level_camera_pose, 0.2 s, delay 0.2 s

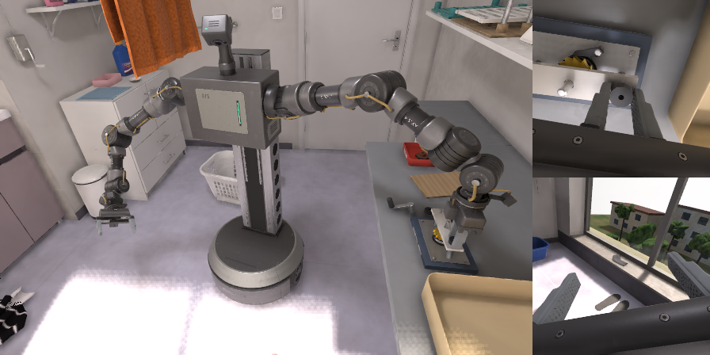R -644 807 879, 48 7 -87, -78 -41 -46, 110. L 457 610 568, 0 100 0, -27 0 -96, 26. Base. Camera 1514, -4 56 83, 100 7 0
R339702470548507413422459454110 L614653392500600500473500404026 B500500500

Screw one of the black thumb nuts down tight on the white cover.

L614653392500600500405500468000
